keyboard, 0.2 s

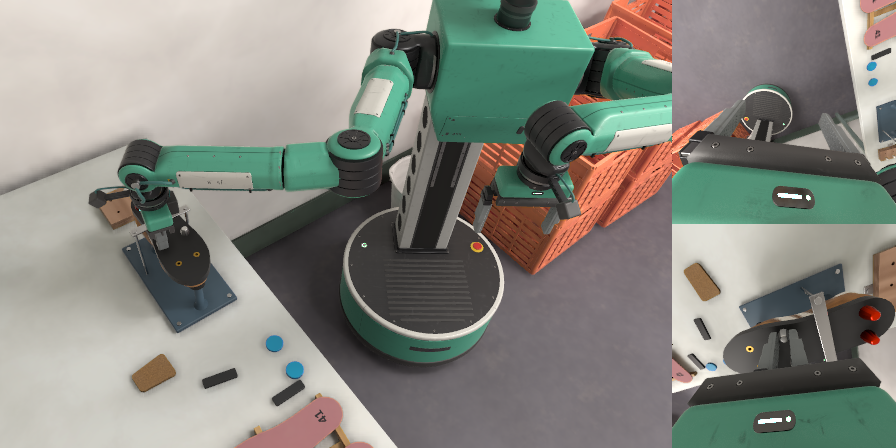R -288 948 729, -1 100 0, -45 0 89, 16. L 357 739 631, 0 100 0, -100 0 -4, 110. Base. Camera 1125, 6 77 64, 100 -7 0

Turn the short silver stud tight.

R> e9 x7
